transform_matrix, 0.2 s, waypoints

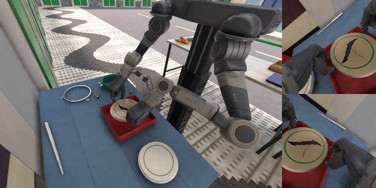R 417 -85 77, -1 14 -99, 100 6 0, 15, tips 13 27 124, 14 70 125, 6 43 72, -10 40 64, -21 39 58. L 415 87 76, -1 -13 -99, -100 4 0, 16, tips 15 -25 124, 15 -68 125, 6 -43 74, -10 -40 66, -21 -39 59. Base. Camera 633 425 577, -45 -62 -64, -84 54 7
right matrix: -0.057 0.998 -0.006 0.417 0.989 0.057 0.138 -0.085 0.138 0.002 -0.990 0.077; gripper: 0.015; thumb: 0.013 0.027 0.124; index: 0.014 0.070 0.125; middle: 0.006 0.043 0.072; ring: -0.010 0.040 0.064; little: -0.021 0.039 0.058
left matrix: -0.040 -0.999 -0.006 0.415 -0.990 0.041 -0.132 0.087 0.133 0.001 -0.991 0.076; gripper: 0.016; thumb: 0.015 -0.025 0.124; index: 0.015 -0.068 0.125; middle: 0.006 -0.043 0.074; ring: -0.010 -0.040 0.066; little: -0.021 -0.039 0.059
base: 0.000 0.000 0.000

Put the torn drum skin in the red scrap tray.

right matrix: -0.058 0.998 -0.008 0.416 0.989 0.059 0.139 -0.082 0.140 0.000 -0.990 0.077; thumb: 0.016 0.027 0.124; index: 0.015 0.070 0.125; middle: 0.006 0.043 0.073; ring: -0.010 0.040 0.065
left matrix: -0.045 -0.999 -0.007 0.414 -0.989 0.046 -0.139 0.084 0.140 0.001 -0.990 0.077; gripper: 0.013; thumb: 0.018 -0.026 0.124; index: 0.016 -0.067 0.125; little: -0.020 -0.039 0.059
